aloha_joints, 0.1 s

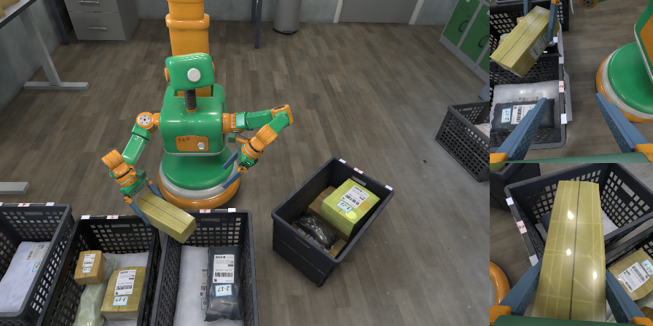R joints 57 22 -9 100 64 -115 164, 438 -107 367, 33 52 -79, 84 -54 0, 76. L joints -36 127 57 88 -31 86 -58, 345 138 453, 0 -57 -82, -100 0 0, 80. Torso joints 115. Camera 1095 147 1268, -70 5 -71, 4 100 4
[-0.633, 2.211, 0.998, 1.539, -0.539, 1.493, -1.013, 1.00, 0.992, 0.383, -0.159, 1.753, 1.120, -2.016, 2.858, 0.95, 0.115]

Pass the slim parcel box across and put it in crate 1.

[-0.635, 2.249, 1.009, 1.566, -0.523, 1.446, -0.974, 1.00, 0.991, 0.415, -0.204, 1.794, 1.293, -2.002, 2.837, 0.91, 0.114]
